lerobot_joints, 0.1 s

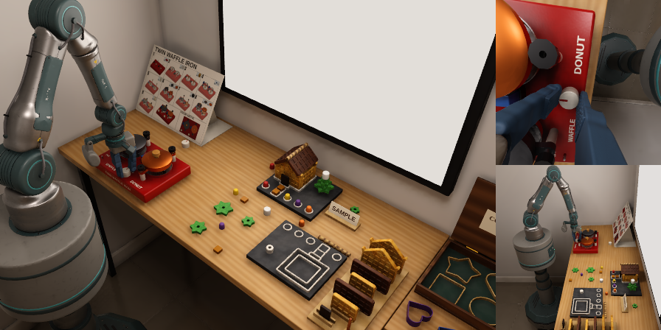R joints -21 31 138 4 12 -68, 357 127 66, -3 1 -100, -100 9 3, 29. Torso joints 271. Base. Camera -185 -1105 1139, 53 56 -63, 73 -68 0
{"j1.pos": -20.7, "j2.pos": 30.8, "j3.pos": 137.9, "j4.pos": 3.8, "j5.pos": 12.4, "j6.pos": -67.7, "grip.pos": 33, "t1.pos": 270.7, "forward.pos": 0.0, "left.pos": 0.0, "turn_left.pos": 0.0}

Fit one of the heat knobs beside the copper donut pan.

{"j1.pos": -20.7, "j2.pos": 32.4, "j3.pos": 137.7, "j4.pos": 4.2, "j5.pos": 11.1, "j6.pos": -68.2, "grip.pos": 19, "t1.pos": 270.6, "forward.pos": 0.0, "left.pos": 0.0, "turn_left.pos": 0.0}
